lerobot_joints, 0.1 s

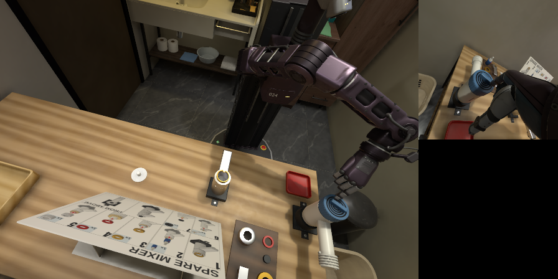R joints 128 -14 -122 68 105 -81 106, 531 114 203, 0 0 -100, 83 -56 0, 59, tips 13 -11 103, 13 85 105, 5 37 63, -8 34 56, -18 33 50. Torso joints 553. Base. Camera 763 -305 693, -57 3 -82, -8 99 10
{"j1.pos": 128.2, "j2.pos": -14.3, "j3.pos": -122.2, "j4.pos": 68.2, "j5.pos": 105.1, "j6.pos": -80.9, "j7.pos": 105.6, "grip.pos": 73, "thumb_x.pos": 12.7, "thumb_y.pos": -10.6, "thumb_z.pos": 103.1, "index_x.pos": 12.9, "index_y.pos": 84.9, "index_z.pos": 105.2, "middle_x.pos": 5.2, "middle_y.pos": 36.8, "middle_z.pos": 62.9, "ring_x.pos": -7.9, "ring_y.pos": 33.6, "ring_z.pos": 55.8, "little_x.pos": -17.8, "little_y.pos": 32.7, "little_z.pos": 50.1, "t1.pos": 553.2, "forward.pos": 0.0, "left.pos": 0.0, "turn_left.pos": 0.0}

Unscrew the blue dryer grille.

{"j1.pos": 127.1, "j2.pos": -14.8, "j3.pos": -124.1, "j4.pos": 61.9, "j5.pos": 106.0, "j6.pos": -80.6, "j7.pos": 100.0, "grip.pos": 75, "thumb_x.pos": 12.8, "thumb_y.pos": -10.6, "thumb_z.pos": 103.2, "index_x.pos": 12.5, "index_y.pos": 88.9, "index_z.pos": 104.2, "middle_x.pos": 5.2, "middle_y.pos": 36.3, "middle_z.pos": 62.9, "ring_x.pos": -7.9, "ring_y.pos": 33.6, "ring_z.pos": 55.8, "little_x.pos": -17.3, "little_y.pos": 32.8, "little_z.pos": 49.7, "t1.pos": 553.4, "forward.pos": 0.0, "left.pos": -0.2, "turn_left.pos": 0.0}
